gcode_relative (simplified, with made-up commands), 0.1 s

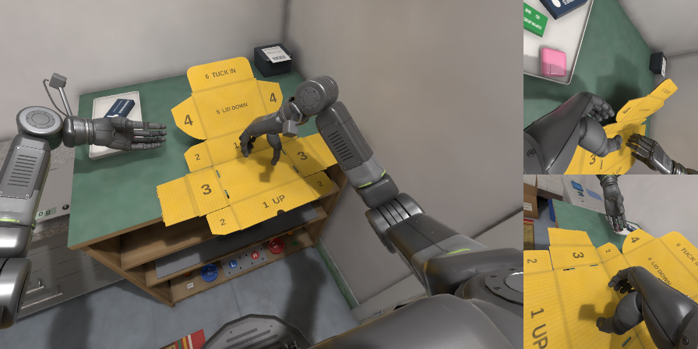R 505 -174 894, -9 9 -99, 68 74 1, 62, tips 15 8 124, 21 85 125, 4 86 125, -13 86 122, -27 88 110. L 625 59 957, -24 -97 -5, -66 12 74, 41, tips 16 -21 124, 21 -75 125, 4 -79 125, -12 -81 122, -28 -83 109. Base. Head -19 49. Camera 96 -33 1368, 58 -21 -79, -32 -95 1

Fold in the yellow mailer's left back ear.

T1 G91 G1 X3.2 Y-7.6 Z1.0 A-0.6 B-1.0 C6.5 S61.8
T2 G91 G1 X-6.2 Y0.1 Z-0.3 A4.5 B-2.2 C-1.7 S52.0
